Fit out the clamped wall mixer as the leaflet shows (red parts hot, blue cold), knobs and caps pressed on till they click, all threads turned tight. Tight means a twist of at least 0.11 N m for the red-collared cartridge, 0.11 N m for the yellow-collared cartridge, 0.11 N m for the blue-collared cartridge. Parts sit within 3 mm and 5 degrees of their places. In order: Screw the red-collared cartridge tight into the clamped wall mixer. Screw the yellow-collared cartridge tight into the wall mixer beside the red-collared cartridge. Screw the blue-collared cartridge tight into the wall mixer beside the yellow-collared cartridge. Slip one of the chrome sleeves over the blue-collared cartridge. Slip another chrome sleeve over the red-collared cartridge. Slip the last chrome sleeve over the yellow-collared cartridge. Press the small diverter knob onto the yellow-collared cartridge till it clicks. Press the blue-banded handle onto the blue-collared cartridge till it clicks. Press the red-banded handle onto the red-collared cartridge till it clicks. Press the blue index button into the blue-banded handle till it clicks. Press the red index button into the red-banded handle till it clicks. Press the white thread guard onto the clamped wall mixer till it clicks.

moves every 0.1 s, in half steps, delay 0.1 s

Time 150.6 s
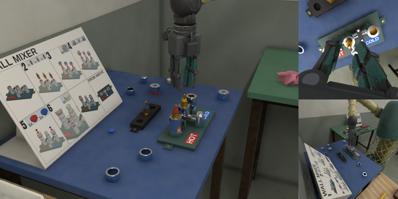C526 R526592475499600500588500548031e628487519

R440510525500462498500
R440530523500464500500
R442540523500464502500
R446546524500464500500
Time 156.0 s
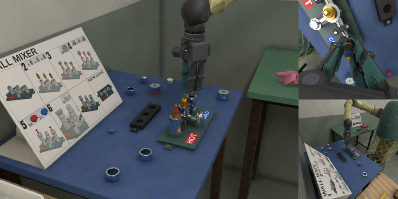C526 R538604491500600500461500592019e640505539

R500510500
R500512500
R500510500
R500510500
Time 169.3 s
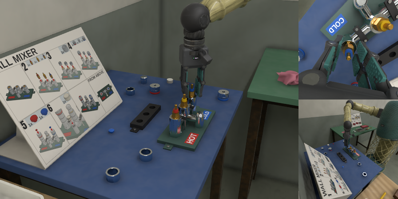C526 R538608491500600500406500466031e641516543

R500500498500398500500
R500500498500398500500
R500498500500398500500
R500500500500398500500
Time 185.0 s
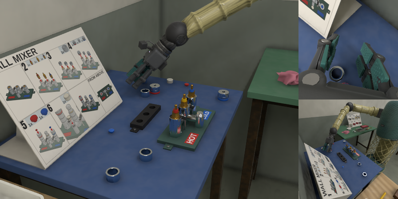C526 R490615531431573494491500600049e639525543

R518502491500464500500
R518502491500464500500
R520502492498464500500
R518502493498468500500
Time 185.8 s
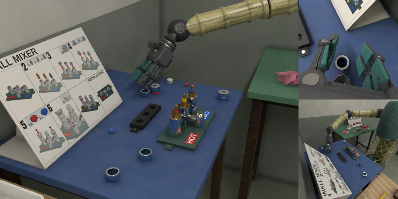C526 R496616529439572467453500588049e648547550

hold
hold
R504516499
R510532500502500498495
R508538500
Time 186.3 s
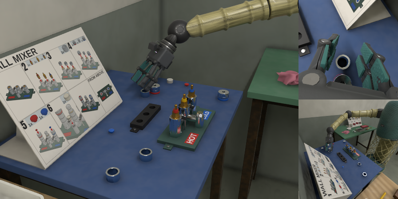C526 R497620528439573468453500588048e649548550

R502532498
R500520498
hold
hold
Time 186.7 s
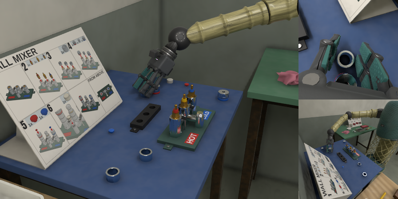C526 R497624528440573468453500588044e648551550

hold
hold
R500500500500500500460
R500500500500500500460
R500500500500500500460
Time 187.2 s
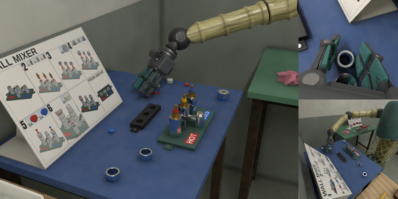C526 R497624529440573468453500588036e648551550

R500498498500500500490
R500498498500500500490
R500500500500500500490
R500500500
hold
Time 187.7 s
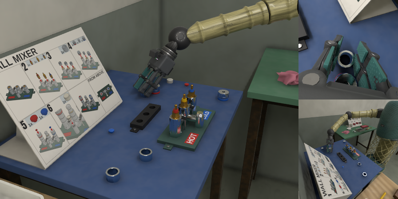C526 R497624529440573468453500588033e648551550

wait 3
R503466496500510500500
R508432491500518500500
R520412480500524500500
R533418468500526500500
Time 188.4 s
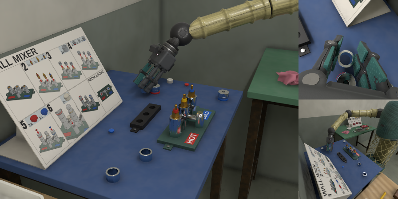C526 R498615527437573474462500592033e651537552

R540430461500526498500e517358495
R545442458500526498500e508352479
R547452456500524498500e507368473
R548460454500524498500e514408480
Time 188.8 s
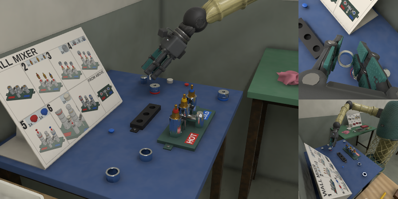C526 R507600519432572487481500598033e655506549

R548466454500524498500e520442492
R555470448500526498500e522464500
R563470439498528498500
R566474434500530500500
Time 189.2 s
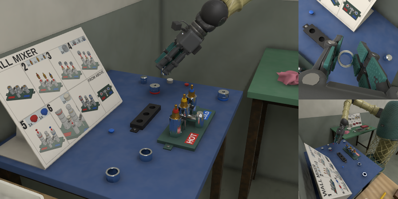C526 R520592508431573500500500600033e660497549

R566484434500530500500
R561504439500528500500
R551524449500526498500
R531542467500518498500
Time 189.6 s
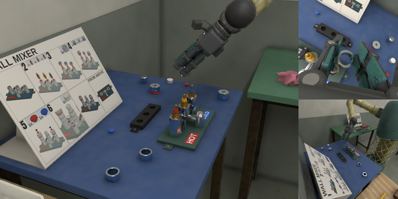C526 R534591494433572514521500598033e660497549

R511550486500510500500
R501534496
R500512500
hold
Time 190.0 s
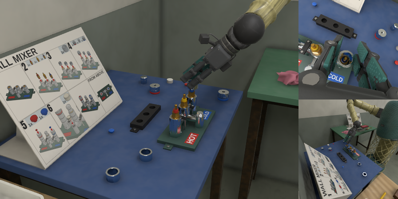C526 R536599491434572519527500596033e657502549

hold
hold
R498504502
R496504499
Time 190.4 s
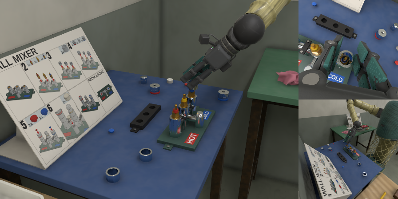C526 R536599491434573519527500596033e657502549

R496506499
R498510500
R498512500
R500510500
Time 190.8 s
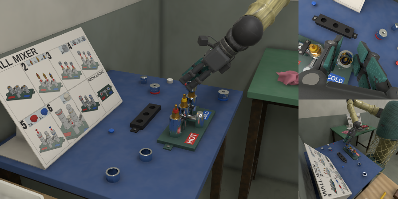C526 R536600491434573519527500596033e656504549

R500510498
R500510498
R500510500
R500510500
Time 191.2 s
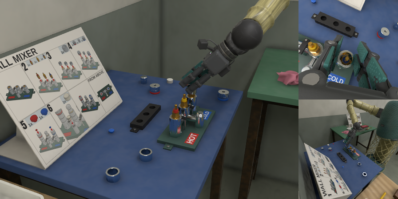C526 R536603491434573519527500596033e655506549

R500512500
R500512500
R500510500
R500500500
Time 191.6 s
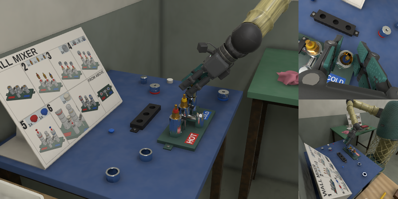C526 R536605491434572519527500596033e655507549

hold
hold
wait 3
R500500498500500500511
hold
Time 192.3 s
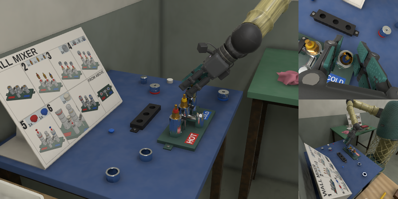C526 R536605491434573519527500596033e655507549

hold
hold
hold
hold
R497460495
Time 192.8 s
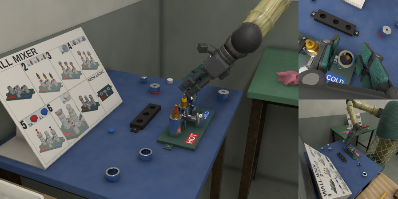C526 R536605491434573519527500596044e655507549

R492424488500496500500
R474418464500492498500
R457436438500490498503
R440462421500490500500
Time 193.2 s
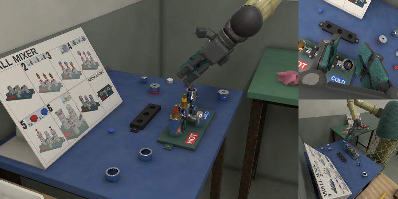C526 R530590483433573516523500597047e653496544

R436482414500488500500
R436498412500488500500
R436508412500488502500
R436518412500488502500
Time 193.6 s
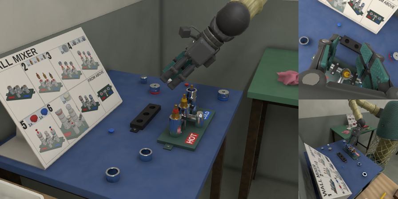C526 R516588464432573510514500599047e637496532

R436524412500488500500
R438530412500488500500
R440534415500490502500
R441538417500490502500
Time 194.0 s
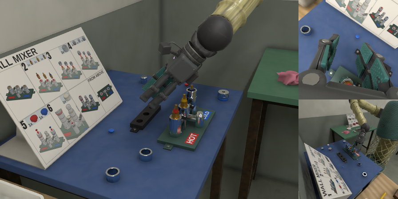C526 R502595445432573504506500600047e621502518

R441540419500488502500
R441546419500488502500
R443548419500488502500
R445552420500488502500
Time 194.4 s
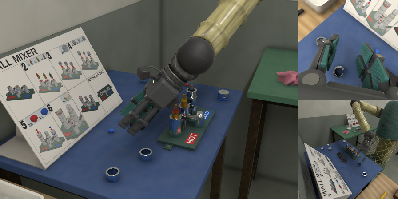C526 R489604427432573498497500600047e608511504

R446552424500488502500
R452550435500490500500
R463542448500492500500
R479524471
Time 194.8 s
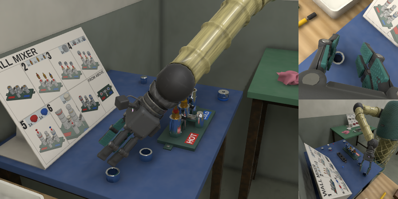C526 R478615412432573493489500599047e599522490

hold
R502500502
hold
hold
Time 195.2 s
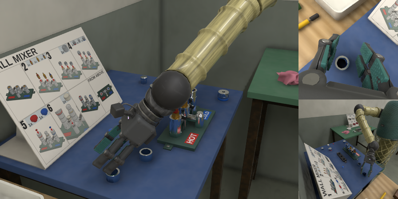C526 R477616411432573492489500599047e598523489

hold
R506518499
R511534498500498502497
R507538497
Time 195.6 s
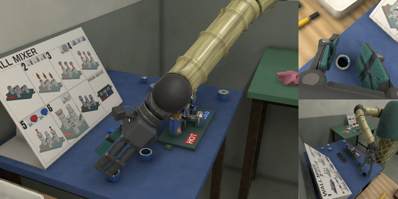C526 R479620411432573492488500599047e598525489

R502532500
R500518500
R500506500
hold
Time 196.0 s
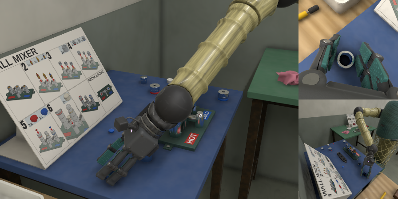C526 R479624411432572491488500599044e597529489

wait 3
R500498500500500500460
R500498500500500500460
R500500500500500500460
R500500500500500500466
